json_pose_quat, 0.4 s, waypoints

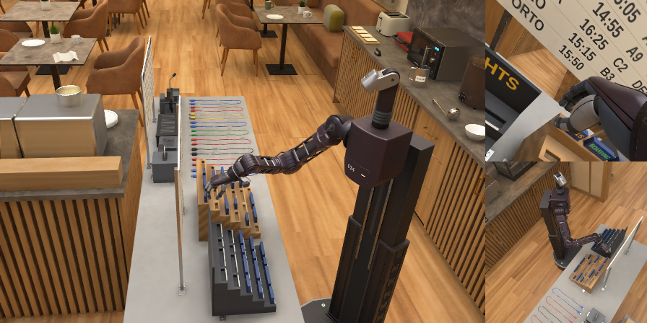R 525 -366 271, 23 -13 -96, 85 -45 26, 20, tips 13 23 105, 20 55 105, 5 56 106, -8 34 55, -18 33 50. Base. Camera 1283 876 1379, -49 -68 -54, -82 56 4
{"arm": {"position": [0.525, -0.366, 0.271], "rotation": [0.115, 0.848, 0.512, 0.067], "gripper": 0.020, "thumb": [0.013, 0.023, 0.105], "index": [0.020, 0.055, 0.105], "middle": [0.005, 0.056, 0.106], "ring": [-0.008, 0.034, 0.055], "little": [-0.018, 0.033, 0.050]}, "base": [0.000, 0.000, 0.000]}

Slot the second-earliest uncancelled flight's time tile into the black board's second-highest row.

{"arm": {"position": [0.520, -0.435, 0.261], "rotation": [0.118, 0.849, 0.509, 0.072], "ring": [-0.008, 0.034, 0.054], "little": [-0.017, 0.033, 0.050]}}
